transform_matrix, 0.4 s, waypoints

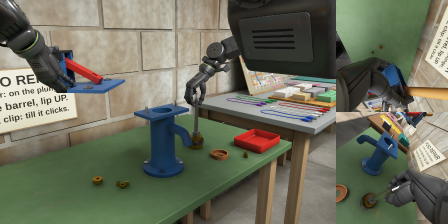R 546 -143 181, 0 -3 -100, 19 98 -3, 15, tips 14 26 104, 20 54 105, 5 54 103, -8 36 47, -18 35 43. L 517 333 349, 75 -66 -7, 12 3 99, 81, tips 13 10 103, 19 -95 102, 4 -94 105, -9 -96 100, -24 -82 89. Base. Camera -193 462 414, 81 -52 -27, -55 -84 -2
right matrix: -0.981 0.194 -0.001 0.546 0.194 0.981 -0.027 -0.143 -0.004 -0.027 -1.000 0.181; gripper: 0.015; thumb: 0.014 0.026 0.104; index: 0.020 0.054 0.105; middle: 0.005 0.054 0.103; ring: -0.008 0.036 0.047; little: -0.018 0.035 0.043
left matrix: 0.654 0.120 0.747 0.517 0.749 0.033 -0.661 0.333 -0.105 0.992 -0.068 0.349; gripper: 0.081; thumb: 0.013 0.010 0.103; index: 0.019 -0.095 0.102; middle: 0.004 -0.094 0.105; ring: -0.009 -0.096 0.100; little: -0.024 -0.082 0.089
base: 0.000 0.000 0.000

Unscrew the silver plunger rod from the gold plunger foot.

right matrix: -0.681 0.732 -0.005 0.543 0.732 0.681 -0.002 -0.142 0.002 -0.005 -1.000 0.183; gripper: 0.018; thumb: 0.013 0.024 0.104; index: 0.020 0.055 0.105; middle: 0.005 0.055 0.105; ring: -0.008 0.036 0.048; little: -0.018 0.035 0.045
left matrix: 0.652 0.130 0.747 0.516 0.748 0.054 -0.662 0.333 -0.127 0.990 -0.062 0.352; gripper: 0.077; thumb: 0.016 -0.033 0.103; index: 0.016 -0.048 0.106; middle: 0.004 -0.062 0.105; ring: -0.010 -0.074 0.105
